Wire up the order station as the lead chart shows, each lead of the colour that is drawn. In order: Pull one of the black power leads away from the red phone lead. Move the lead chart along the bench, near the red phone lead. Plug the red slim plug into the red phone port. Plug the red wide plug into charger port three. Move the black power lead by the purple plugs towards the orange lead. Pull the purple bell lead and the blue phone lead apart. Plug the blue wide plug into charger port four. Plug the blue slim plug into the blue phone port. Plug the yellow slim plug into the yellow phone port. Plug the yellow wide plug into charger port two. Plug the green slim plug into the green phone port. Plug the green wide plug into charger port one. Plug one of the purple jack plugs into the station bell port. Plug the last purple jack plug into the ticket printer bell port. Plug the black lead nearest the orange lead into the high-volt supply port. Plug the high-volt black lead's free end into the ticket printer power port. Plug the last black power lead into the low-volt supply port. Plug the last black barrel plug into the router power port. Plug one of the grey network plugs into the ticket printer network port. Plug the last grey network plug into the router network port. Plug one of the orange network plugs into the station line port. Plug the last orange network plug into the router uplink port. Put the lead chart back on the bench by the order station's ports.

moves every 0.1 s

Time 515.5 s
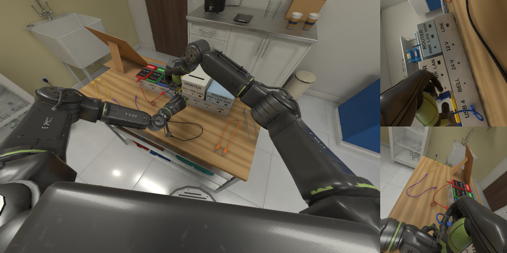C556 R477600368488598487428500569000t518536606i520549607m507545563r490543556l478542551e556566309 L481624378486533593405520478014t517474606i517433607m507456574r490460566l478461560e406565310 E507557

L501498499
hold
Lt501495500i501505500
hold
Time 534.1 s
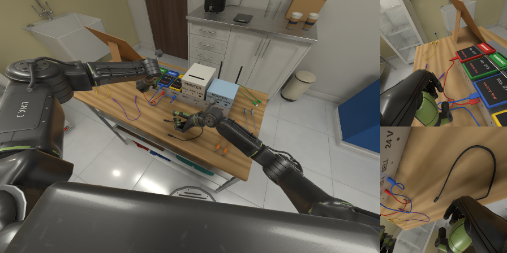C556 R477622345406501533502600502009t517529606i518564608m507543574r490540566l479539560e575608279 L445614390516593533594495467012t517472606i517434608m506456574r490460566l479461560e408548314 E507557

R533477482508498492500 L496480489499501500500t500497499i500503499m500500499r500500499l500500499
R540476483512497488500 L496481488499502499500t501500500i500501500m500501500r500501500l501500500
R545476483514496486500e541481493 L494483485498503498500t501497499i501503499m500500499r500500499l500500499
R547477482515495485500e543477491 L492485481497505497500t500501500i500500501m500500501r500500501l500499500
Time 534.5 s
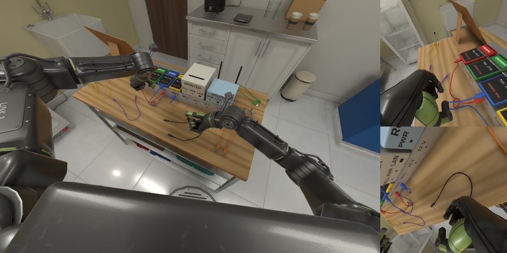C556 R495613338405513530519596520009t517529606i518564608m507543574r490540566l479539560e591602275 L442607384520593530593492464009t518470606i518436607m506457573r490460566l479461559e402545310 E507557

R548481481515495484500e542476487 L489488476496508496500t500497499i500503499m500500499r500499499l500500499e474491482
R549485481515494483500e541475482 L487492472495510494500t500501501i500499501m500500501r500500501l500500501
R550491481514493481500e539473478 L486495470495511494500
R551494481514493481500e538471473 L486495468496512494500
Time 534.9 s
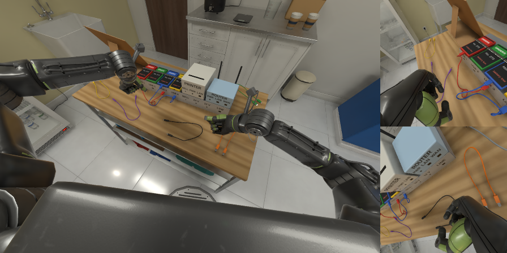C556 R516608330409531526540581542010t517529606i518564608m507543574r490540566l479539560e609591268 L437604372531593520585483451009t518470606i518435608m506457574r490460566l478461560e389542300 E507557

R550497481513493481500e536469470 L486496468497513494500
R550498481511493481500 L485497467498513495500
R550496481510492480500 L486496467500513497500
R550496481509492480500 L486496467501512498500
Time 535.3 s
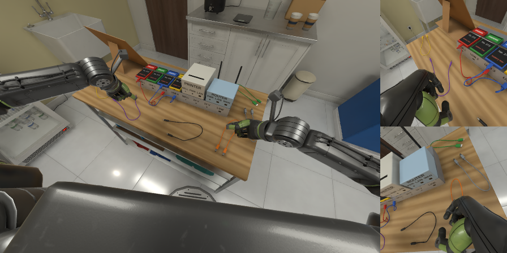C556 R539608322418553524555559560009t517529606i518564608m507543574r490540566l479539560e624577254 L431602357539591512573477436010t518471607i518435608m506457574r490460566l478461560e376544284 E507557

R550496481508492480500 L486496467502512500500
R549495481507492480500 L487496467503513501500
R548492481506492480500 L487496467504513502500
R549491481505492479500 L486497467504513503500
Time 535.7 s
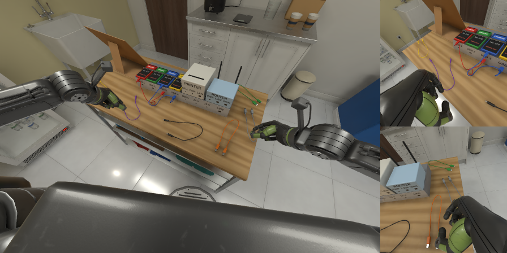C556 R561606315435573521561534572009t517529606i518564608m507543574r490540566l479539560e632558237 L425601343539592509560482422010t518471607i518435608m506457574r490460566l478461560e368547266 E507557

R548490481503492480500 L487496467504513504500
R548489481502492480500 L488496467504514506500
R548489481502492480500 L488496469504513507500
R547490482501492480500e489459464 L489497473504512506500e500509458
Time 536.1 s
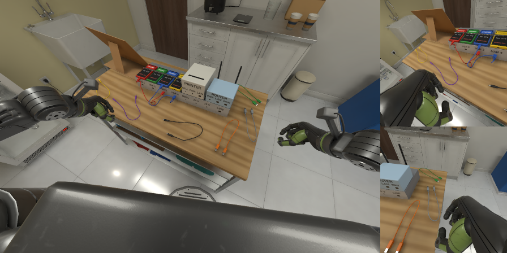C556 R583602307457589517559513580009t517529606i518564608m507543574r490540566l479539560e631537220 L419600330532594508544493411010t518471607i518435608m506457574r490460566l478461560e365549247 E507557

R544491483500492482500 L491497477503510506500
R539491486499493484500 L493497480503509506500
R529494489499496488500 L495498485502507505500
R520496493500497492500 L496499489501505503500
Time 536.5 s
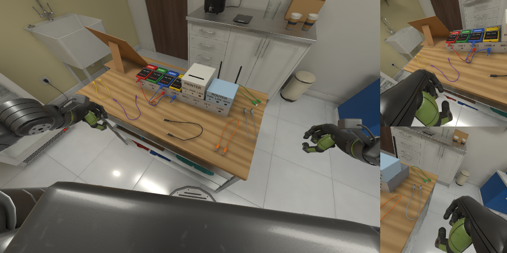C556 R598599301475596514553501585009t517529606i518564608m507543574r490540566l479539560e626524210 L416599322525596509533500406010t518471607i518435608m506457574r490460566l478461560e366552233 E507557

R511498497500498496500 L498499495500503502500
L499500499
L500500501500500500500
hold
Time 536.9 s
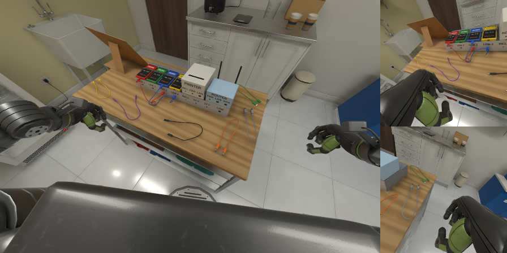C556 R600599300477596513552500585009t517529606i518564608m507543574r490540566l479539560e625522208 L416599321524597508532500405010t518471607i518435608m506457574r490460566l478461560e366552231 E507557

hold
hold
R499500501
R499500502 L499500501
hold
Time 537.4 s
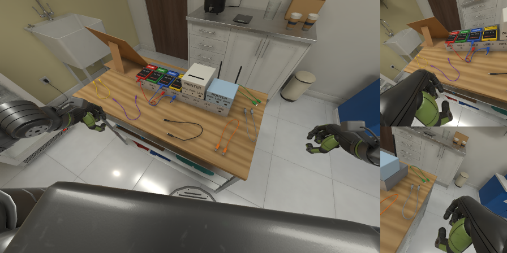C556 R600599301477596514552500585009t517529606i518564608m507543574r490540566l479539560e625523208 L415599321524597509532500405010t518471607i518435608m506457574r490460566l478461560e366552231 E507557

R500500501 L500500501
hold
hold
B500501500
B501505500
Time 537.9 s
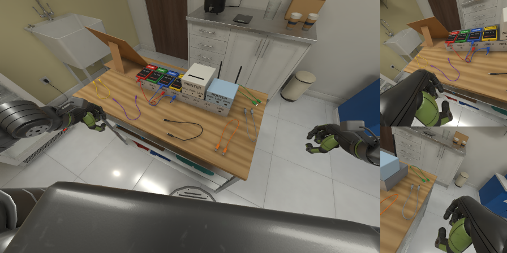C556 R600599301477596514552500585009t517529606i518564608m507543574r490540566l479539560e625523209 L415599321524597509532500405010t518471607i518435608m506457574r490460566l478461560e366552231 E507557

B502511500
R498499501500500499500 B503517499
B504523499
B505529499
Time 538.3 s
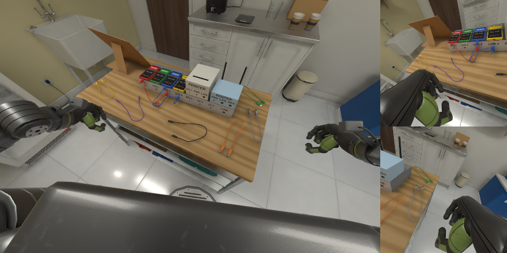C556 R599599301478597514552500585009t517529606i518564608m507543574r490540566l479539560e626523208 L415599321524597509532500405010t518471607i518435608m506457574r490460566l478461560e367552231 E507557

B506534499
B507539499
B508543499
B509548499
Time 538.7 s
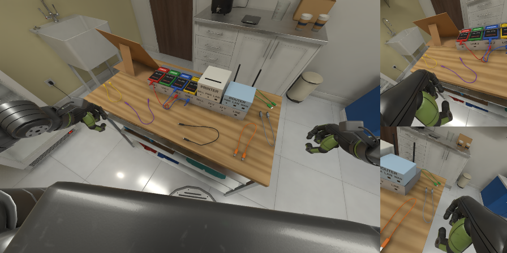C556 R600599301478597514552500585009t517529606i518564608m507543574r490540566l479539560e627523208 L415599321524597509532500405010t518471607i518435608m506457574r490460566l478461560e368552230 E507557

B510552499
B510556498
B511558498
B511561498
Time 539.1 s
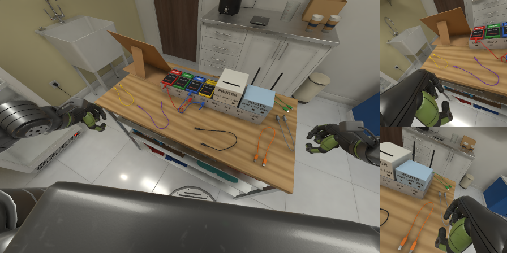C556 R600599301478597514552500585009t517529606i518564608m507543574r490540566l479539560e628523208 L415599321524597509532500405010t518471607i518435608m506457574r490460566l478461560e369552230 E507557

B512563498
B512565498
B512566499
B512568499
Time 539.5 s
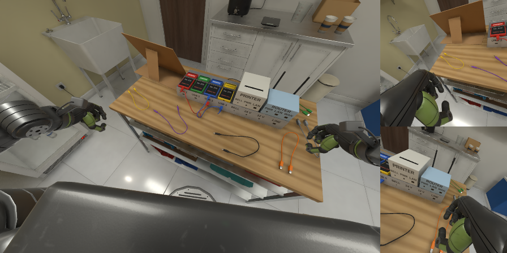C556 R600599301478597514552500585009t517529606i518564608m507543574r490540566l479539560e628523208 L415599321524597509532500405010t518471607i518435608m506457574r490460566l478461560e370552230 E507557

B512567498
B512566498
B512565498
B512564498
